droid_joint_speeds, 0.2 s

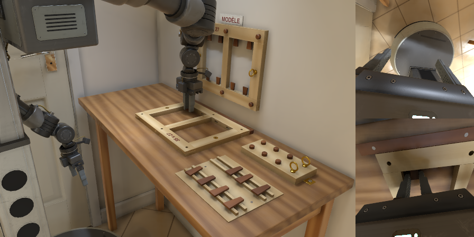R joints 72 -1 -104 56 -69 -7 148, 550 -48 819, 0 0 -100, -2 -100 0, 21. L joints -30 -4 -3 78 -4 -41 3, 139 172 540, 11 -15 -98, 0 -99 15, 110. Torso joints 832. Base. Camera -198 -891 1270, 58 71 -41, 77 -63 0

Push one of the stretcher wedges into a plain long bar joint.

[0.00, 0.00, 0.00, 0.00, 0.00, 0.00, 0.00, 0.74, 0.00, 0.00, 0.00, 0.00, 0.00, 0.00, 0.00, 0.00, 0.000, 0.000, 0.000, 0.00]
